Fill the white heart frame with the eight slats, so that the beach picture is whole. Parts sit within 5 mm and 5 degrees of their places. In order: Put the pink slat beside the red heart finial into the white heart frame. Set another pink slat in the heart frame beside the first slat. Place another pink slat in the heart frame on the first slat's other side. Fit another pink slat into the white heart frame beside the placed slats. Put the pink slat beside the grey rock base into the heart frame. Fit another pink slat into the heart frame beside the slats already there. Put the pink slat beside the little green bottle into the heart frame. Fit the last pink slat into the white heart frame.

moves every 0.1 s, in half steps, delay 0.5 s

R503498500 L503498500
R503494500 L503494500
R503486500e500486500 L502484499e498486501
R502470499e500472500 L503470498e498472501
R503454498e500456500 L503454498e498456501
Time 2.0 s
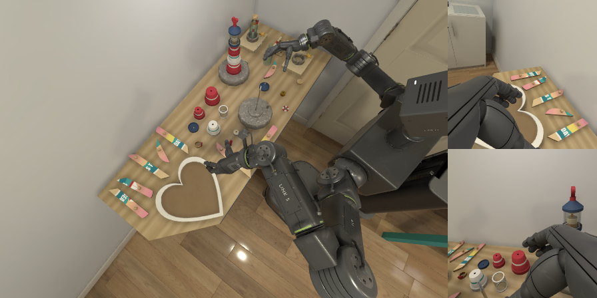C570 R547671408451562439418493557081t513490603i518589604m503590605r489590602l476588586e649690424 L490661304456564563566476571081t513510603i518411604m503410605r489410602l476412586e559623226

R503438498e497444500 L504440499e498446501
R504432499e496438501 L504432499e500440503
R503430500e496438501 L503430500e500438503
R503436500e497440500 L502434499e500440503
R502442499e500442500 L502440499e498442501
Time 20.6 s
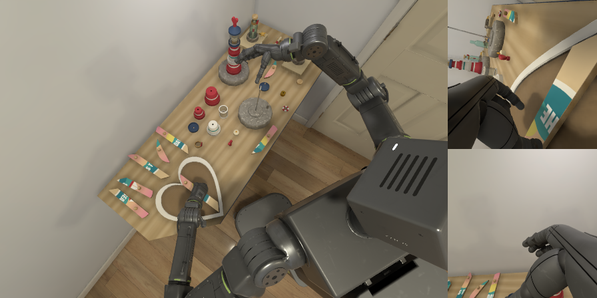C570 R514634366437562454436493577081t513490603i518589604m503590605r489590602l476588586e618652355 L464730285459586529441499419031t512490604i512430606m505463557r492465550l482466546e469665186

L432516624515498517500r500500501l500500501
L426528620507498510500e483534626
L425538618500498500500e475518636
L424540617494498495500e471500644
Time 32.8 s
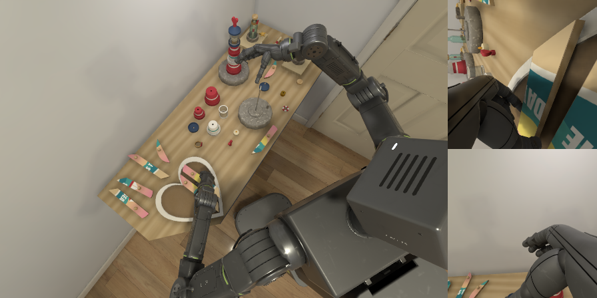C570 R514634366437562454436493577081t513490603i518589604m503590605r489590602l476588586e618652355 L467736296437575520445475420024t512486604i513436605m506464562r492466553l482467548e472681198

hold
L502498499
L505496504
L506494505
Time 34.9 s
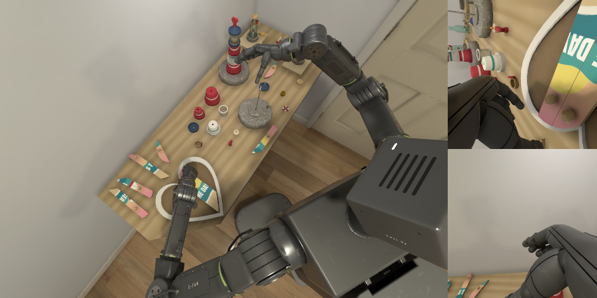C570 R514634366437562454436493577081t513490603i518589604m503590605r489590602l476588586e618652355 L448721300438576521445478419031t512491604i512430605m506464563r492466555l482467549e459665200

L386564531514496495500
L408560527510496497500
L434552521509498499500
L463536514
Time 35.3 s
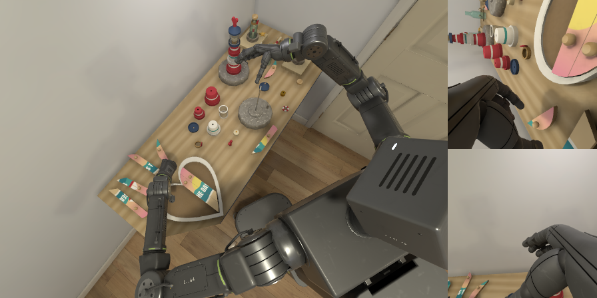C570 R514634366437562454436493577081t513490603i518589604m503590605r489590602l476588586e618652355 L426720306442576528446489417031t512491604i512430605m506464563r492466555l482467549e455662207

hold
L500510503
hold
hold
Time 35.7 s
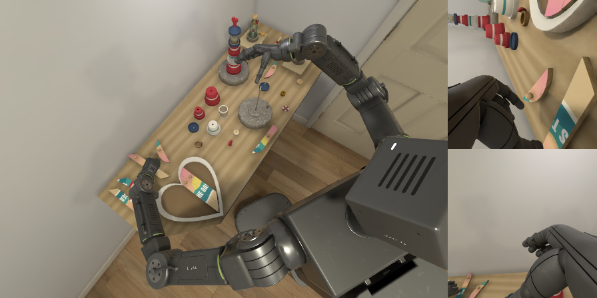C570 R514634366437562454436493577081t513490603i518589604m503590605r489590602l476588586e618652355 L405730312444576533448499415031t512491604i512430605m506464563r492466555l482467549e458674223

hold
hold
hold
hold
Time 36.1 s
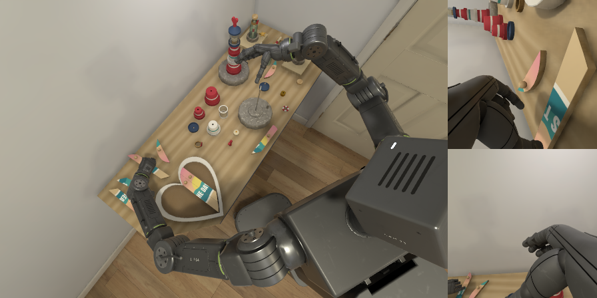C570 R514634366437562454436493577081t513490603i518589604m503590605r489590602l476588586e618652355 L401733313444575535448501415031t512491604i512430605m506464563r492466555l482467549e459677226

hold
L504498499
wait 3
L500510500
L496524501t500496500i500503500
L492536503t500494500i500505500
L491540504498500501500i500505500
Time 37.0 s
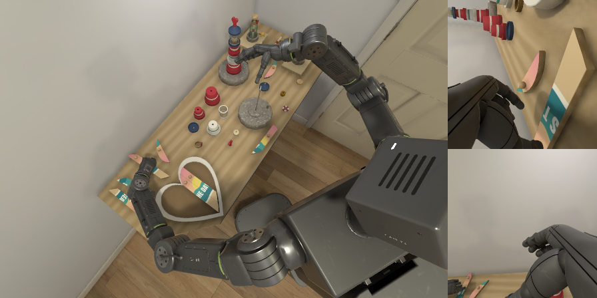C570 R514634366437562454436493577081t513490603i518589604m503590605r489590602l476588586e618652355 L401734313444575535448500415031t512491604i512430605m506464563r492466555l482467549e459677227

L494538505t500495500i500505500
L497534502t500496500i500505500
L498522501i500505500
Lt500496500i500505500
Lt500496500i500505500
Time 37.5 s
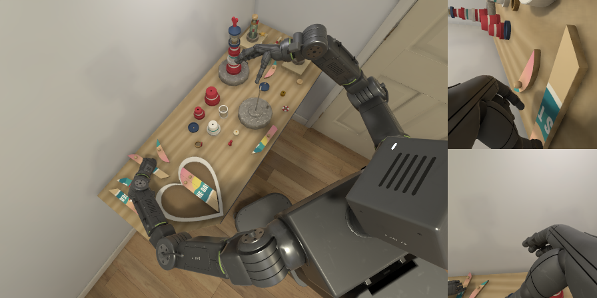C570 R514634366437562454436493577081t513490603i518589604m503590605r489590602l476588586e618652355 L400737314444575535448500415028t512488604i512432605m506464563r492466555l482467549e460678229

Lt500499500i500502500
Lt501493499i501507499m500500499r500500499
Lt502487497i502513497m500500497r500500497l501500498
Lt502485496i502515496
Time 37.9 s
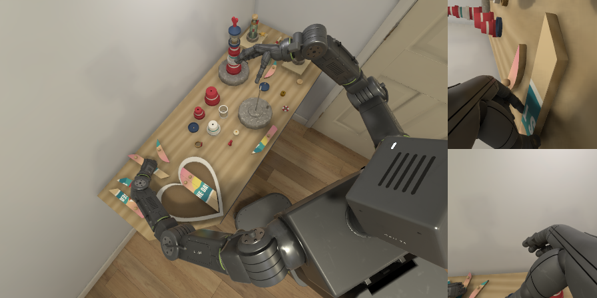C570 R514634366437562454436493577081t513490603i518589604m503590605r489590602l476588586e618652355 L399743314444575534447500415020t512483604i513438605m506464563r492466555l482467549e461681235

Lt501484496i502516496m500500497
L502494499m500500497r500500498l500500498
L503476498r500500498
L504454492m500500497r500500498l500500498
L515432467
L527418436m500500497r500500498l501499498
L545416408e476430352
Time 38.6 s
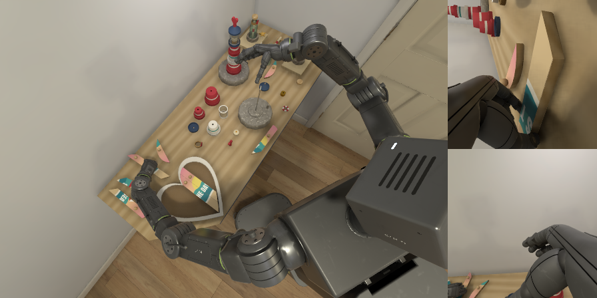C570 R514634366437562454436493577081t513490603i518589604m503590605r489590602l476588586e618652355 L399743314444575534448500415017t512481604i512441605m506464560r492466552l482467548e462681236

L557418392
L569428391499502498500m500499498r500499498l500500499
L575436396498504497500
L582446409e502388400
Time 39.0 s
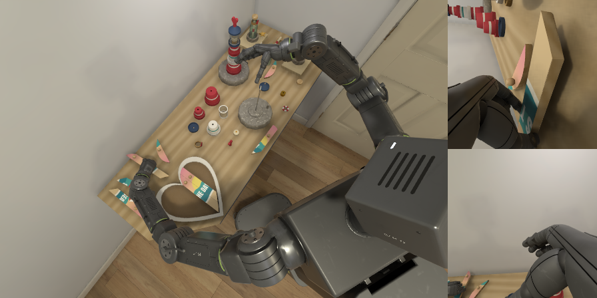C570 R514634366437562454436493577081t513490603i518589604m503590605r489590602l476588586e618652355 L399738313444575534448499415017t512481604i512441605m506464556r492466550l482467546e460679231

L590456420498506497500e520420412
L600464427e548466409
L613472428499506498500r499499499l500499499e576508403
L624482430497504500500e602542402
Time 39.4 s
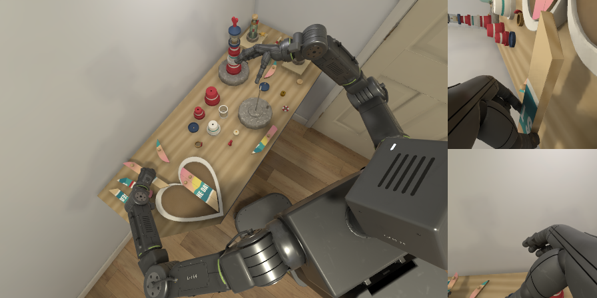C570 R514634366437562454436493577081t513490603i518589604m503590605r489590602l476588586e618652355 L406726298443575534448499414017t512481604i512441605m506463554r492466549l483466544e457666207

L633500435e623572414
L636520449497502500500e633588431
L632540461e624582452
L622554474
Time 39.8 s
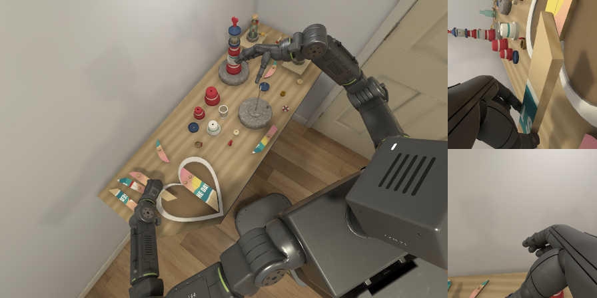C570 R514634366437562453436493577081t513490603i518589604m503590605r489590602l476588586e618652355 L419719285445576534446499416017t512481604i512441605m506463553r492465548l482466544e459652191

L601556483
L579550490
L550532494
L526518496
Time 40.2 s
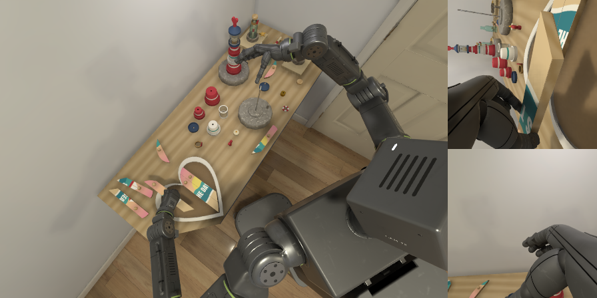C570 R514634366437562454436493577081t513490603i518589604m503590605r489590602l476588586e618652355 L439718275446577534444499417017t512481604i512441605m506463553r491464547l482465543e476661177

hold
hold
hold
hold
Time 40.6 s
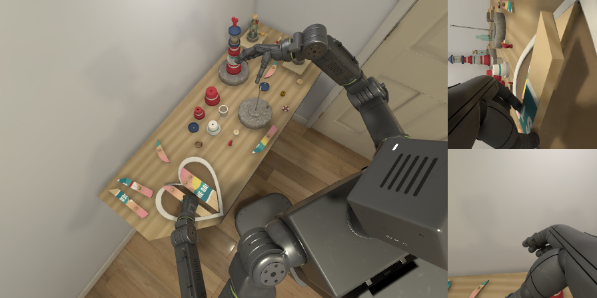C570 R514634366437562454436493577081t513490603i518589604m503590605r489590602l476588586e618652355 L456727271447577534444498417017t512481604i512441605m506463553r491464547l482465543e491670173

hold
hold
L500498497
hold
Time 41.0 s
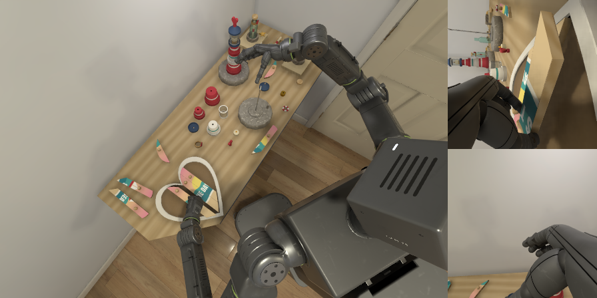C570 R514634366437562454436493577081t513490603i518589604m503590605r489590602l476588586e618652355 L459729271447577534444498417017t512481604i512441605m506463553r491464547l482465543e493671172

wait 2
L500510497
L500520497500502500500
L499530498
L502532499
L502532499500502500500
L503528498t501488498i502512497
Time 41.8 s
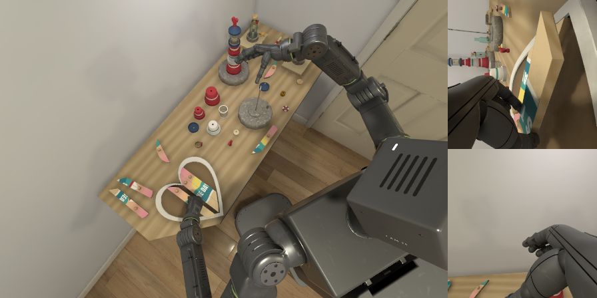C570 R514634366437562454436493577081t513490603i518589604m503590605r489590602l476588586e618652355 L459729271447578534444498417017t512481604i512441605m506463553r491464547l482465543e493671172

L502518499t500496499i500504499
Lt500501500i500499500
Lt500501500i500499500
L502500499t500502500i500498500
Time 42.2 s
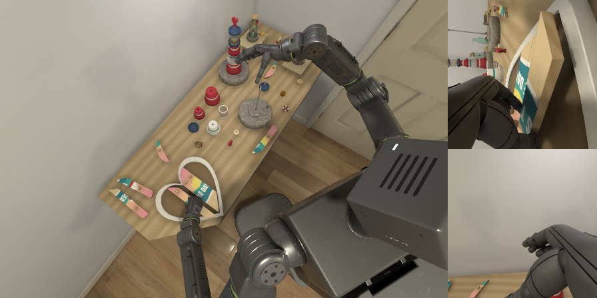C570 R514634366437562454436493577081t513490603i518589604m503590605r489590602l476588586e618652355 L458733271447578535443499418017t512481604i512441605m506463553r491464547l482465543e491671173

Lt500502500i500498500
Lt500503500i500497500
Li500497500m500500501r500501501l500501501
Lt500501500i500498500m500501505r500502503l501502502
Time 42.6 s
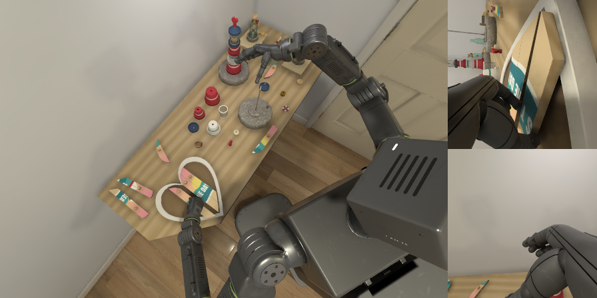C570 R514634366437562454436493577081t513490603i518589604m503590605r489590602l476588586e618652355 L458737271448578535443499418019t512482604i512440605m506463553r491464547l482465543e490671174

Lr500501505l500501504
L502498499502500499500t501500500m500500505r500501504l500501503
L503496498513502491500m499500505e472474498
L501494494523500484500r500499503l500500501e482478496
L497494492531500478500m500500503r500499503l501500501
L493492490538498475500r500500503
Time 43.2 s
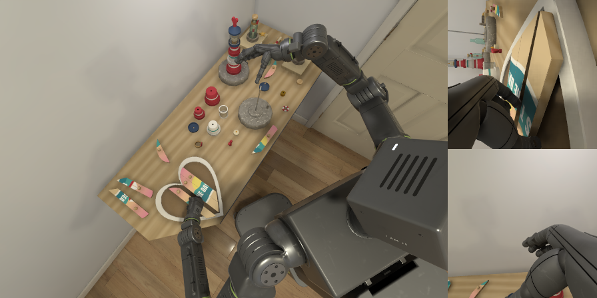C570 R514634366437562454436493577081t513490603i518589604m503590605r489590602l476588586e618652355 L458737271448578535443499418024t512486604i512435605m506463554r491465548l482466544e490671174

L499490498536498479500m500500501l500500501
L507490507527500486500l500500501
L512494516r500500501l500500501
L513498518l500500501
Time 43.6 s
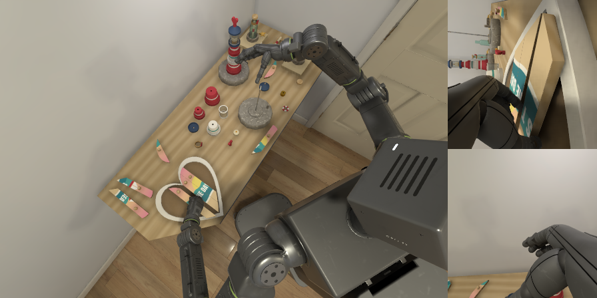C570 R514634366437562454436493577081t513490603i518589604m503590605r489590602l476588586e618652355 L459737271451578539442505419024t513486604i512435605m505464561r492466552l482467547e488669174

L514500519l500500501
L514500519l500500501
L512498516
Ll501500501
